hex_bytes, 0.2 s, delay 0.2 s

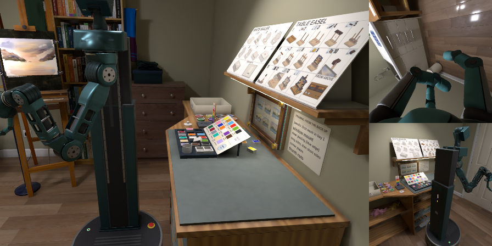R -728 321 807, -65 76 -5, 65 52 -56, 55, tips 0 30 107, 33 19 153, -34 20 153. Base. Camera 1361, 1 32 95, 100 -3 0

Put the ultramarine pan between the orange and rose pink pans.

800800800800800800A1280080080080080080080080080080680086B
